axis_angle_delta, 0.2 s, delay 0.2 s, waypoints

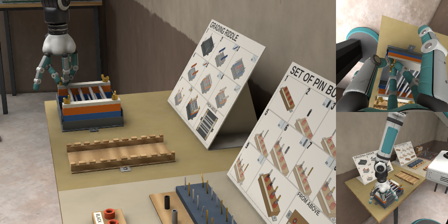R 391 303 95, 0 0 -100, 69 -72 0, 9, tips 0 -12 146, 89 -29 145, 9 8 146, -4 12 146, -89 -29 145. Base. Camera 90 -1390 578, 34 88 -33, 93 -36 -1

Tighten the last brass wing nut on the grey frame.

position: 0.0 0.0 0.2; rotation: 0.01 0.00 -1.00 26.4; gripper: 2.0; thumb: 0.2 2.9 -2.3; index: 0.0 0.0 0.0; middle: -2.1 -1.9 -2.0; ring: 0.6 -3.2 -2.3; little: 0.0 0.0 0.0
base: 0.0 0.0 0.0
